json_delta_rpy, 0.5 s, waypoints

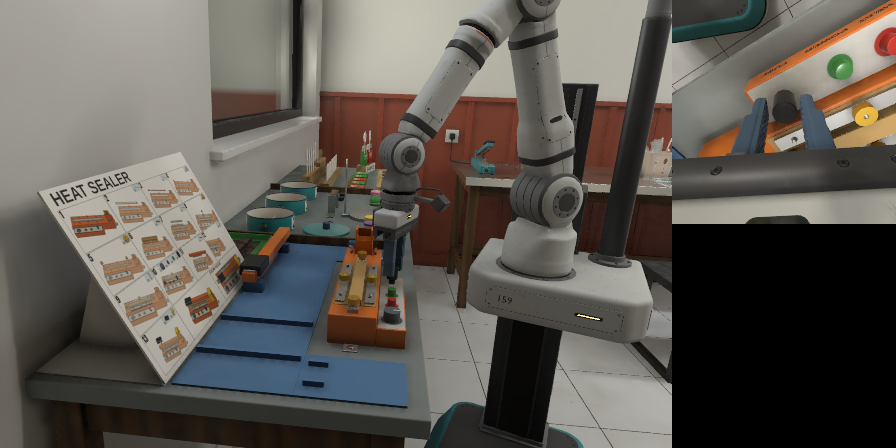R 308 -244 869, 0 -1 -100, 100 -6 0, 29. Base. Camera 1154 49 1201, -86 -43 -27, -45 89 3

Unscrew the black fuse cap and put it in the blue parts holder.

{"arm": {"position": {"x": 0.0, "y": -0.2, "z": -0.5}, "rotation": {"roll": 0.5, "pitch": -0.2, "yaw": -46.1}, "grip": 0.00}, "base": {"forward": -0.1, "left": 0.0, "turn_left": 0.0}}
